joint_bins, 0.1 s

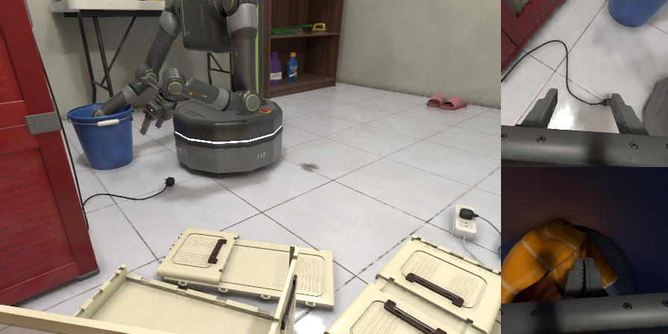R joints 27 11 34 26 -68 -144, 481 -278 35, -11 20 -97, 73 68 6, 3. L joints 3 11 114 41 -94 -49, 443 172 290, 27 -52 -81, -88 -47 0, 70. Torso joints 196. Camera 820 1244 634, -55 -72 -42, -79 61 -1

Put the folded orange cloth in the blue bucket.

128 128 128 128 128 128 0 128 128 128 128 128 128 162 128
